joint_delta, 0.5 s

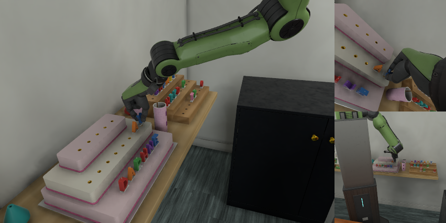R joints -17 33 95 -52 40, 372 -419 112, -8 -15 -99, 89 -45 0, 0, tips 16 36 124, 17 56 126, 6 45 65, -10 42 57. Torso joints 934. Base. Camera 308 224 478, -3 -88 -48, -100 6 -4

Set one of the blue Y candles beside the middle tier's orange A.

R504495486511494501t501509497i501491497m500500500r500499500 B500500500
